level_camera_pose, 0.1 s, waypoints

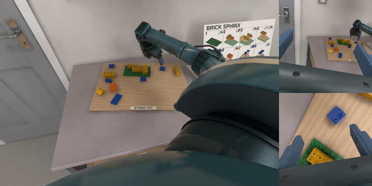R 92 409 651, 36 88 32, 66 0 -75, 83. L -369 57 -44, 10 7 99, 99 5 -10, 110. Base. Head -44 47. Camera 492, 0 73 69, 100 0 0
R523602413536588532566500425083 L408514239510507599599505490110 B500500500 E500500

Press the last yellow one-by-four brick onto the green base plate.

R533602411542588522547500412083 E504498
